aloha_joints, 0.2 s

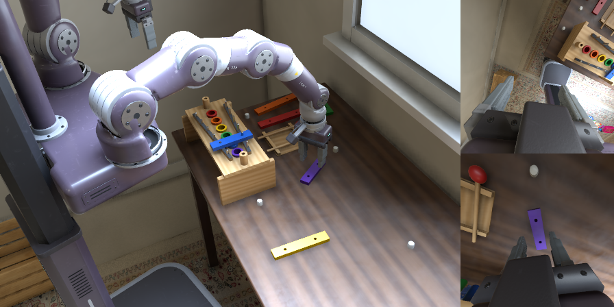R joints 1 79 17 48 0 36 -19, 560 -193 776, 0 0 -100, 31 -95 0, 48. L joints 24 5 28 113 0 34 -24, 345 312 1063, 0 0 -100, 0 -100 0, 94. Torso joints 793. Base. Camera -196 -965 1743, 40 64 -65, 80 -60 -10
[0.411, 0.086, 0.489, 1.977, 0.003, 0.588, -0.413, 1.00, 0.009, 1.385, 0.292, 0.835, 0.004, 0.623, -0.329, 0.51, 0.793, 0.000, 0.000, 0.000]

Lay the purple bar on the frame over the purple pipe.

[0.410, 0.086, 0.489, 1.976, 0.003, 0.589, -0.413, 1.00, 0.011, 1.442, 0.273, 0.790, 0.003, 0.631, -0.331, 0.51, 0.793, 0.000, 0.000, 0.000]
